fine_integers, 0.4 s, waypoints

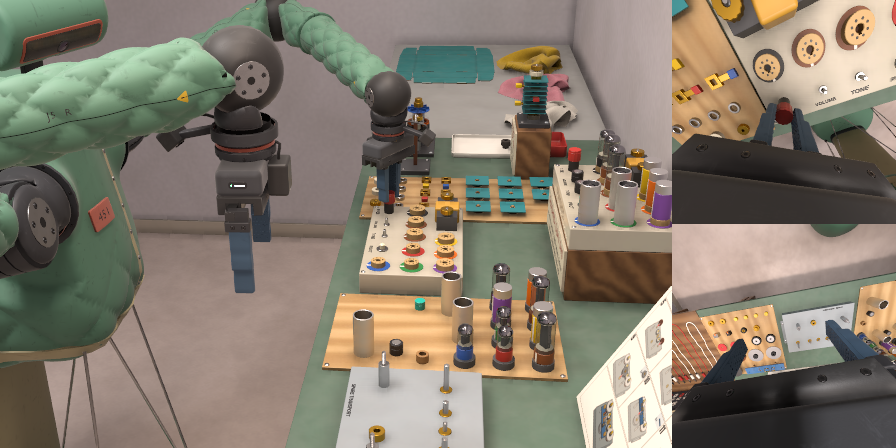R 508 -539 347, 0 0 -100, 0 100 0, 110. L 639 266 76, 0 0 -100, -61 -79 0, 23. Base. Camera 676 -1408 793, -8 90 -42, 100 7 -3
50777,-53940,34659,-1,-31392,-29,11000,63923,26614,7645,-29720,10129,-42,2270,0,0,0

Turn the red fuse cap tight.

50720,-53923,34701,-3,-31404,-9,11000,63891,26700,7620,-22430,21986,-47,0,18,-26,-1
